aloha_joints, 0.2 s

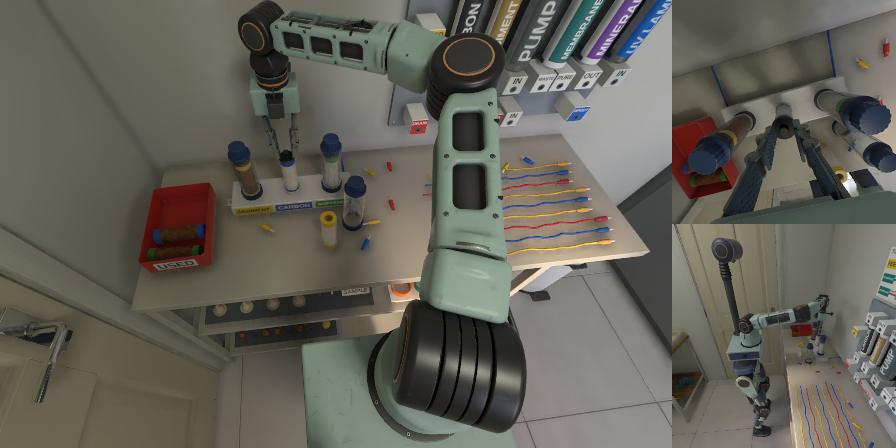R joints 22 74 83 81 -73 86 -122, 582 176 196, 0 0 -100, -1 -100 0, 30. Torso joints 440. Base. Head -8 57. Camera -11 126 743, 54 -7 -84, -13 -99 0
[0.390, 1.296, 1.455, 1.409, -1.275, 1.504, -2.134, 0.21, 0.440, 0.000, 0.000, 0.000, -0.131, 0.994]

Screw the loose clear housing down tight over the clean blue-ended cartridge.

[0.413, 1.279, 1.467, 1.447, -1.263, 1.506, -2.127, 0.47, 0.440, 0.000, 0.000, 0.000, -0.131, 0.994]
